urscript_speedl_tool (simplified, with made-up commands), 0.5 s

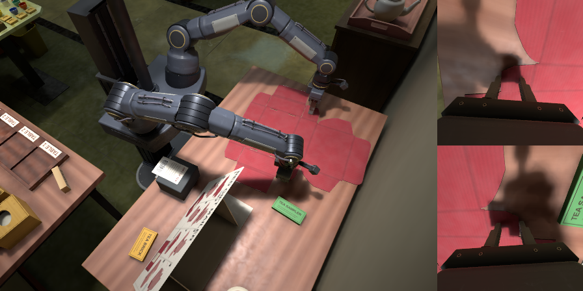R 189 938 492, 7 99 13, -44 15 -88, 39. L 346 938 809, -7 99 -13, -44 -15 -88, 39. Base. Camera 955, -6 83 56, 100 7 0

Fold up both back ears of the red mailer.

right: speedl(in_tool([-0.003, -0.056, 0.007, 0.00, 0.00, -0.02]), a=5)
right: rq_move(167)
left: speedl(in_tool([-0.008, -0.055, -0.009, -0.01, 0.00, -0.02]), a=5)
left: rq_move(167)
set_base([0.000, 0.000, 0.000])
